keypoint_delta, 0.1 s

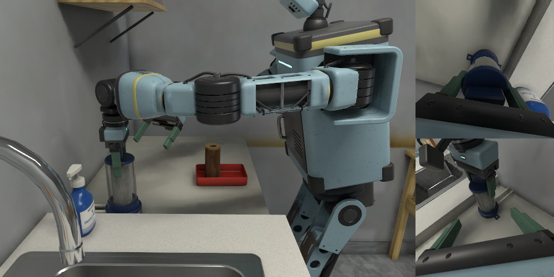R -170 332 944, -41 60 -68, -85 1 52, 110. L -242 368 833, 1 100 -1, 10 -1 -99, 80. Base. Camera 1369, 0 32 95, 100 -1 0

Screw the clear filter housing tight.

R500500500 L500499500490501513509498495
